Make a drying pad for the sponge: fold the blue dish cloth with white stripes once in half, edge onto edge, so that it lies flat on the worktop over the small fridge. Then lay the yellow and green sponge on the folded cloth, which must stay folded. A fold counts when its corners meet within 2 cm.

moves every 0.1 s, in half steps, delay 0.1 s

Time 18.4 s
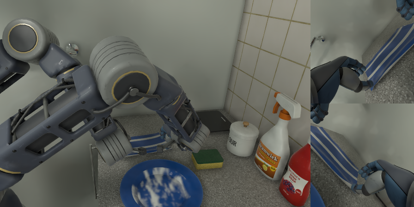C527 R517622419490594534472465589031t513518605i518561605m503561605r489561602e488531343 L471622405490594533528535411030t513483605i518439606m503440605r489439603e428531389

R495432509472500492500 L494434508472500492500
R494444508475500492500 L495444507476502494500
R497466505486500496500 L498466504486502496500
hold
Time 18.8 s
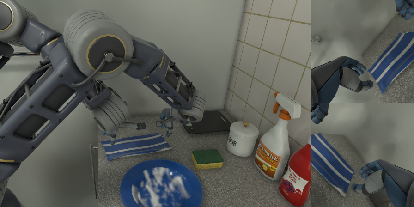C527 R517609420495599516471484594030t513518605i518561605m503561605r489561602e477521349 L471609405495599516529517406030t513483605i517439606m503440605r489439603e416520391

R499498498
hold
hold
hold
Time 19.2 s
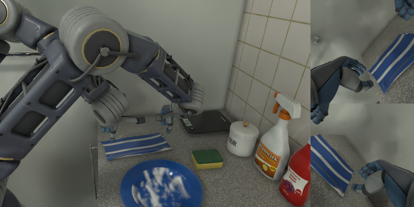C527 R517608420495599514471485594030t513518605i518561605m503561605r489561602e476520350 L471608406495599514529515405030t513483605i517439606m503440605r489439603e414519392

hold
R499498496
hold
hold
hold
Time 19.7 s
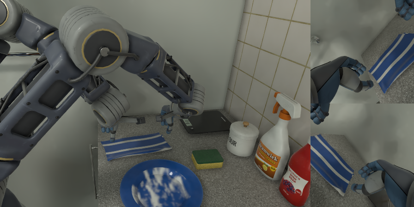C527 R517608420495599514471485594030t513518605i518561605m503561605r489561602e476520350 L471608406495599514529515405030t513483605i517439606m503440605r489439603e414519392

R499514514495506494500t500488500i500512500m500512500r500512500
R499530530491514489500t500482500i500518500m500518500r500518500
R498538538490520488500m500516500r500515500
R498540538491522486500r500509500
